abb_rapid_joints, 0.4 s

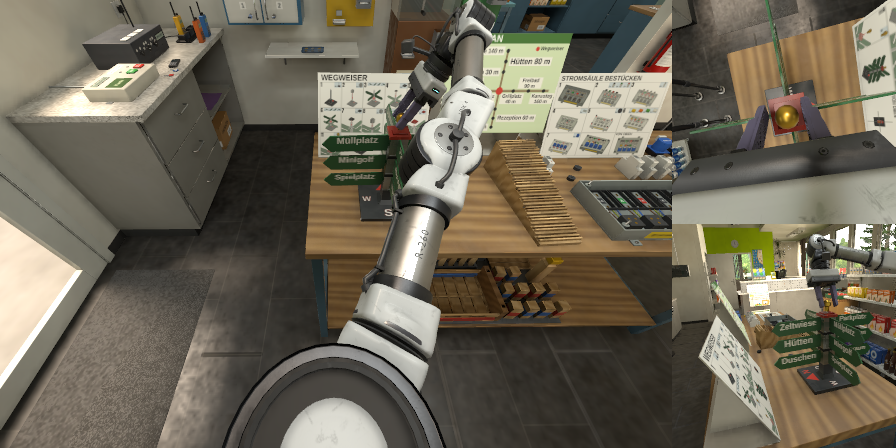R joints 31 101 -75 15 -72 110 -97, 889 -175 1123, 1 48 -88, 100 -1 1, 44. Torso joints 676. Base. Camera 248 -1 1464, 65 -1 -76, -2 -100 0
MoveAbsJ [30.9,101.2,-75.2,14.9,-72.1,109.7,-97.0], vmax, fine, tool0;
g_MoveTo 43.6;
Set_torso [676.4];
Set_base [0.0,0.0,0.0];

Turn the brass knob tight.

MoveAbsJ [32.1,104.2,-84.5,27.6,-79.5,107.4,-109.3], vmax, fine, tool0;
Set_base [-0.1,0.0,0.0];
